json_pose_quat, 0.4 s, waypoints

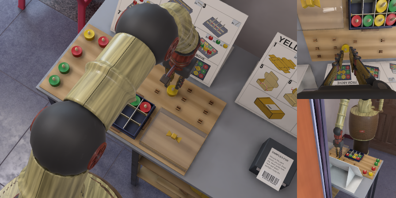R 582 -203 81, 0 1 -100, 35 94 1, 20. Camera 2 -177 1347, 37 3 -93, 20 -98 5
{"arm": {"position": [0.582, -0.203, 0.081], "rotation": [0.001, -0.176, -0.984, -0.004], "gripper": 0.020}}

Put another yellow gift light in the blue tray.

{"arm": {"position": [0.585, -0.207, 0.073], "rotation": [-0.002, -0.174, -0.985, -0.002]}}
